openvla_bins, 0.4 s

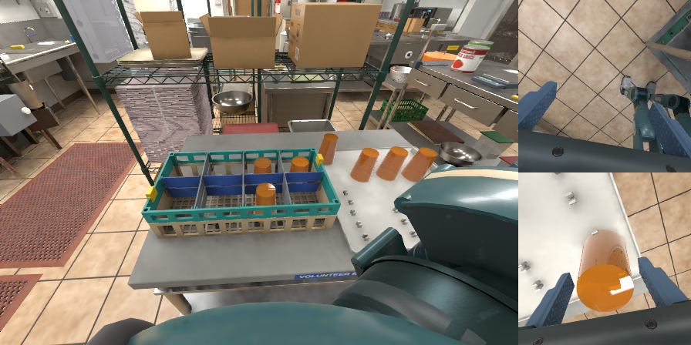R 676 80 543, 1 74 67, 99 7 -9, 78. L -551 215 151, 0 74 67, 84 -37 41, 110. Base. Head -33 42. Camera 517, 0 -74 -67

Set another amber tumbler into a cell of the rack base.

128 129 129 128 128 128 169 128 128 128 128 128 128 255 128 128 128 128 128
